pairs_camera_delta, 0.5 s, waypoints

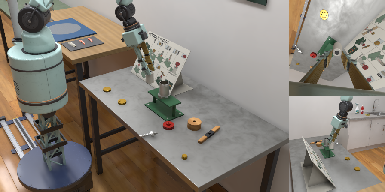R 27 -151 1916, 37 86 34, 45 -49 75, 42. Camera 1030, -1 -87 -50

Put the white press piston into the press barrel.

position x=+63 y=-24 z=-116 rotation rx=-2.1 ry=-10.6 rz=-6.5 grip=-20
